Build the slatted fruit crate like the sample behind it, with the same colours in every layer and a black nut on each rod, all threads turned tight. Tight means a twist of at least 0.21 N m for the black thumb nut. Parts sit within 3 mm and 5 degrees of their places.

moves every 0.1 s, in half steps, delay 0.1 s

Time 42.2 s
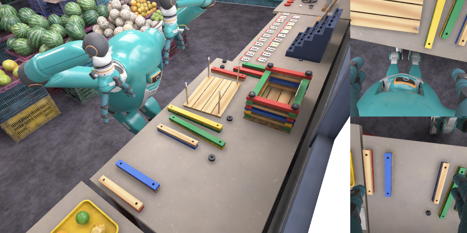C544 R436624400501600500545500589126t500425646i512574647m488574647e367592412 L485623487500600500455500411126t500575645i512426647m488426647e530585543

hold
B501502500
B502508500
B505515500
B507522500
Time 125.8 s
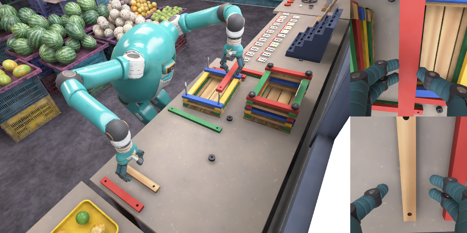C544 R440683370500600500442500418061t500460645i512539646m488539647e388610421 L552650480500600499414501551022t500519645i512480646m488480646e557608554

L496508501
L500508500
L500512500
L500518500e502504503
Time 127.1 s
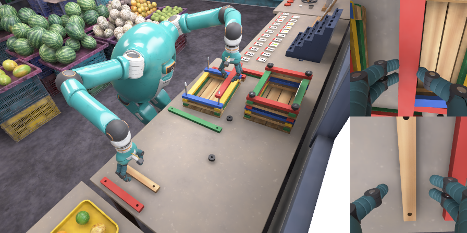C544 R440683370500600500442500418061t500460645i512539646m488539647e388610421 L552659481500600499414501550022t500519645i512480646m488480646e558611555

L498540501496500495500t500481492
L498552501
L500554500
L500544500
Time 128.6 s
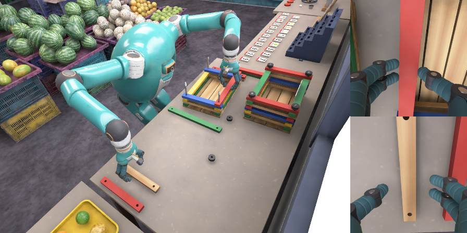C544 R441683370500600500442500418061t500460645i512539646m488539647e388610421 L552670481502600498414503550027t500522645i512478646m488478646e560617556

L548446543500462500500t500516500i500484500m500485500
L560454552500452500500m500487500
L561462554500450503500t500508500
L563466555500450503500
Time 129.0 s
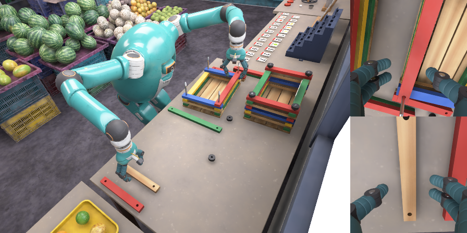C544 R440683370500600500442500418061t500460645i512539646m488539647e388610421 L561658489503600498404503527055t500537645i512464647m488465647e562611564

L563466555501450502500
L560470555501450502500
L561476554500450500500e502484542
L563494555500450500500e503490540
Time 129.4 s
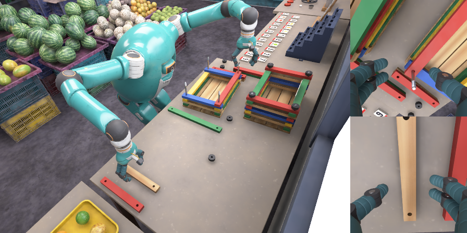C544 R440683370500600500442500418061t500460645i512539646m488539647e388610421 L576651502501600499401501485061t500540645i512461646m488461647e564608576

L561514557501450502500
L560542555501452502500
L559568553500452500500
L557576552500454500500
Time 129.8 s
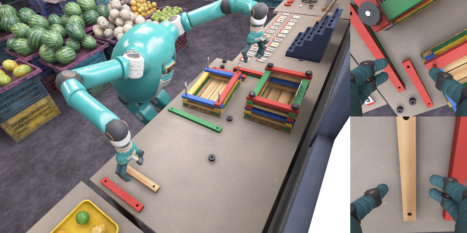C544 R440683370500600500442500418061t500460645i512539646m488539647e388610421 L588654513500600500412500453061t500540645i512461646m488461647e565609583

L553578550500456500500
L550576545502460499500
L542568538502466499500
L529548528500476500500
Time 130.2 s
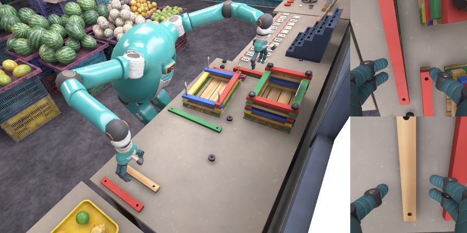C544 R440683370500600500442500418061t500460645i512539646m488539647e388610421 L600671524500600500432500426061t500540645i512461646m488461647e567617591

L518532517500486500500
L508516507500494500500
hold
hold
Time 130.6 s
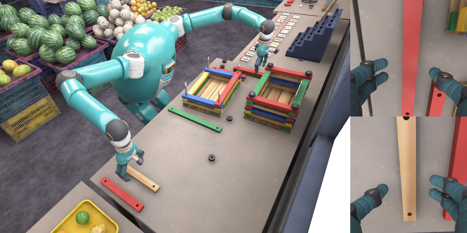C544 R440683370500600500442500418061t500460645i512539646m488539647e388610421 L604679528500600500442500418061t500540645i512461646m488461647e567621593

hold
hold
L502522496t500492500i500508500m500508500
L504542495t500488500i500512500m500512500
L502542496t500488500i500512500m500512500
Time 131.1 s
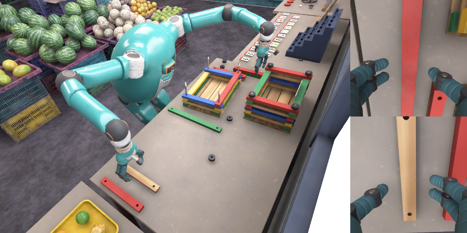C544 R440683370500600500442500418061t500460645i512539646m488539647e388610421 L605682527500600500442500418055t500536645i512464647m488465647e567622592

L502526496t500488500i500512500m500512500
L500512500t500488500i500512500m500512500
L500504500t500496499i500503499m500503499
L500500500t500487496i500510497m500510497
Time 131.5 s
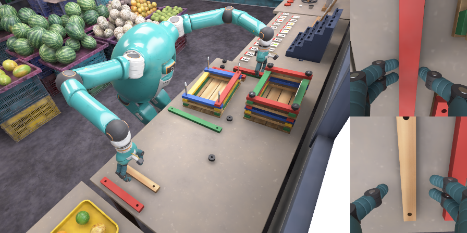C544 R440683370500600500442500418061t500460645i512539646m488539647e388610421 L605687527500600500442500418026t500522646i512479647m488479647e568625591

Lt500479491i500516494m500516494
Lt500475489i500520493m500520493
Lt500476488m500520492
Li500520493
L500498500500498500500t500476489m500520493
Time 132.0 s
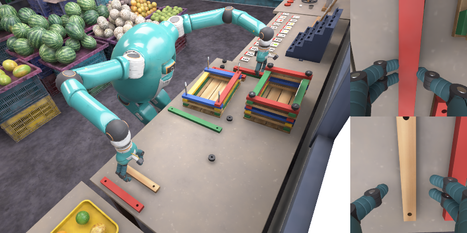C544 R440683370500600500442500418061t500460645i512539646m488539647e388610421 L605687527500600500442500418022t500519644i512480646m488480646e568625591

Lt500477490
L500496500
L500478500
L499452498t500478490i500518493m500519493e498472497
